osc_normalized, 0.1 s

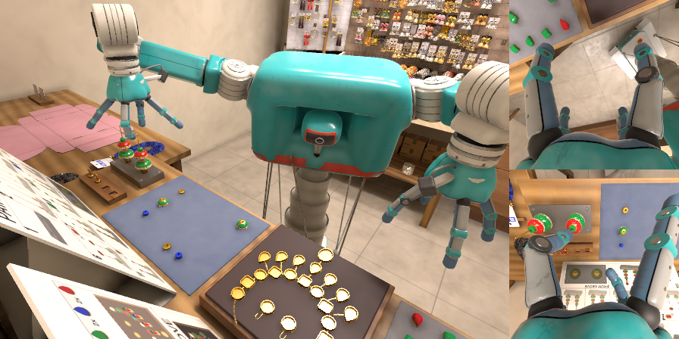R 384 -401 156, 0 0 -100, 94 34 0, 67, tips 0 -46 123, 96 0 109, 0 35 116, -96 0 108. L 486 202 120, 0 0 -100, 0 -100 0, 126, tips 0 73 123, 73 0 123, 0 -73 123, -73 0 123. Base. Camera 893 -3 431, -83 -20 -53, -25 97 3

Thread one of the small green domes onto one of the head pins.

[0.079, 0.110, -0.067, 0.000, 0.000, 0.000, 0.19, 0.000, 0.015, -0.019, 0.000, 0.000, 0.000, 0.000, -0.019, -0.004, 0.000, 0.000, 0.000, 0.000, 0.000, 0.000, 0.000, 0.000, 0.000, -1.00, 0.000, 0.000, 0.000, 0.000, 0.000, 0.000, 0.000, 0.000, 0.000, 0.000, 0.000, 0.000, 0.000, 0.000, 0.000]
